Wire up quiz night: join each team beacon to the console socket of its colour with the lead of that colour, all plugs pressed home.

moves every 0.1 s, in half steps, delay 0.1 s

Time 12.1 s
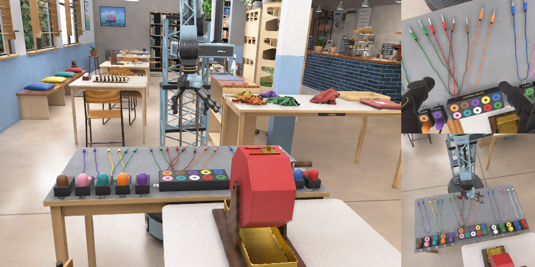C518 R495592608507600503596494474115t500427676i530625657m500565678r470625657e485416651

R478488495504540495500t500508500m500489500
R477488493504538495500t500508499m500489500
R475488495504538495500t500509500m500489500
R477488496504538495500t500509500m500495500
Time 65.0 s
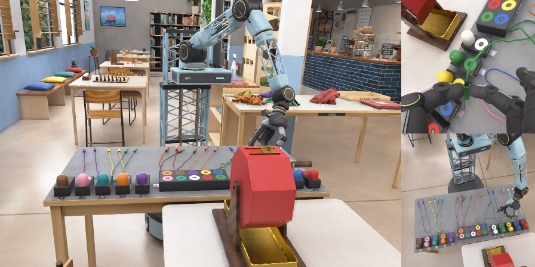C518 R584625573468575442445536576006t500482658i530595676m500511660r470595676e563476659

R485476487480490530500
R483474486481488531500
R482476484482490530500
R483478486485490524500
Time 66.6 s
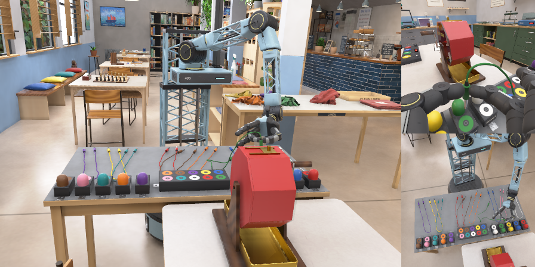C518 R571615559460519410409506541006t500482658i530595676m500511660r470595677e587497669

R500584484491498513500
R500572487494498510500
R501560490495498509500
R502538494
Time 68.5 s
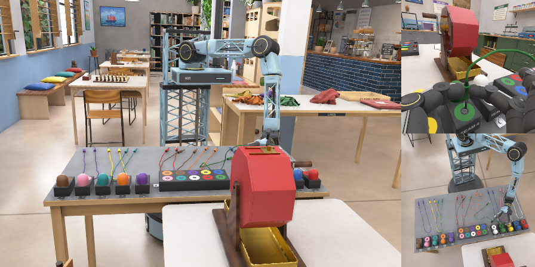C518 R572635557460510409408500540005t500482659i530599674m500511660r470600674e591522667

R498524499t500526481i500496502r500496502
R498524499
R498522499i500498501r500498501
R498518499
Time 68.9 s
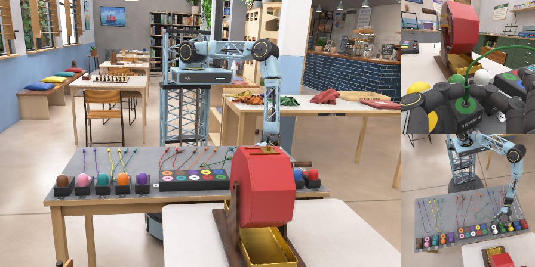C518 R572639557460510409408500540005t500482659i530596675m500511660r470596676e591527666

hold
hold
hold
R497502497
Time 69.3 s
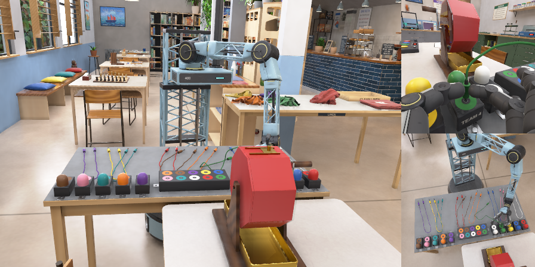C518 R572641558460510409408500540005t500482660i530595676m500511660r470595676e591528666

Rt500517489m500476484
R498504499t500503498m500495498
Rt500499500m500500501
R500504497m500501500
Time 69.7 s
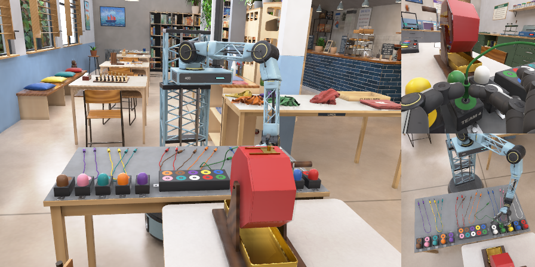C518 R572641558460510409408500540006t500482660i530595676m500511661r470595676e591528666

Rt500499500m500501500
Rt500498500m500502499
Rt500495500m500505499
Rt500493499i500513493m500507500r500513493
Rt500497499i500520489r500520489
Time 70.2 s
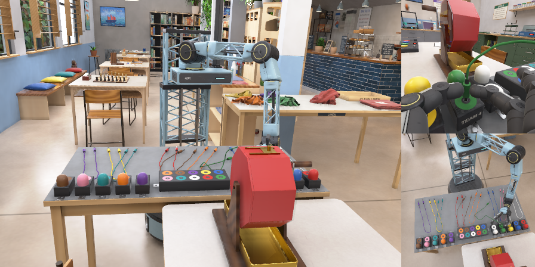C518 R572641557460510409408500540012t500479659i530596676m500514660r470595676e591528666

Rt500501499i500520488r500520488
Ri500516489m500501500r500515489
Ri500510492r500511492
R498494499503500497500i500507494
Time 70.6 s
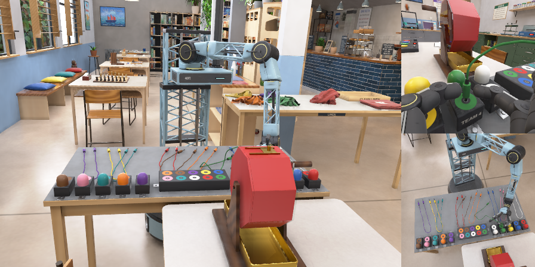C518 R572641557460510409408500540017t500478658i530619662m500518660r470618662e591528666

R500486494510500495500t500501500r500505496
R499478489516500493500
R498476487521500491500i500501499
R496480489518500492500
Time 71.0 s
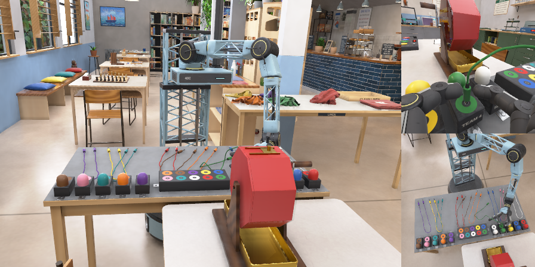C518 R572638556461518410408500540016t500479658i530624657m500518660r470625657e588518664

R498488493511500496500
hold
hold
hold
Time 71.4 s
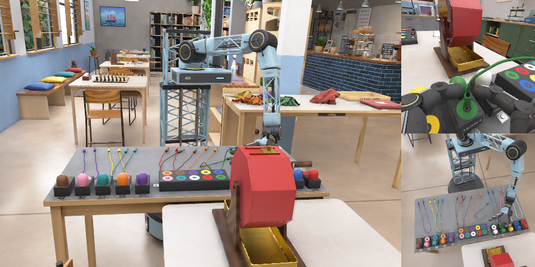C518 R572637555462525411408500540016t500479658i530624657m500518660r470625657e586514663

hold
hold
R500502500t500503500m500497500
R498504499t500505500m500495500
Rt500505500m500495500
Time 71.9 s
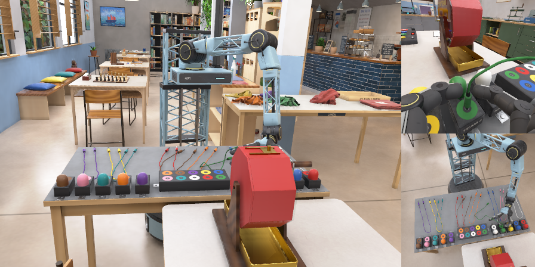C518 R572637555462525411408500540012t500481658i530624657m500516660r470625657e586514663

R500504500t500504500m500495500
Rt500504500m500495500
R499506502t500504500m500495500
R499512502t500500499m500499499
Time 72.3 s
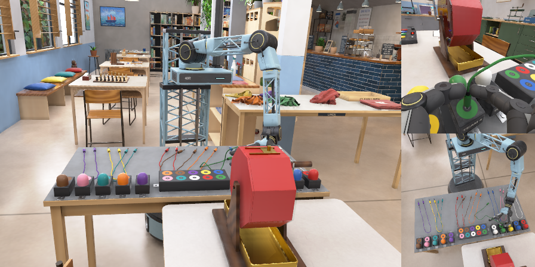C518 R572638555462525411408500540003t500485659i530624657m500512661r470625657e586515662

R499520502t500509495i500497503m500485491r500497503
R500528500t500517488i500493506m500472480r500494505
R500530500t500523483i500493506m500464470r500493506
R502524501t500522484i500492506m500465471r500492506
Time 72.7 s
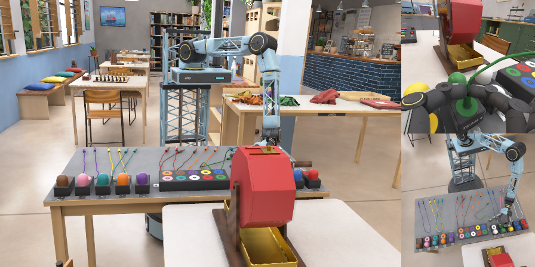C518 R571641554461525411408500540000t500487656i530619662m500510659r470620661e586518662

Ri500492506m500466472r500492506
Rt500521486i500492506m500466473r500492506
Ri500492505r500492505
Ri500492505r500492505
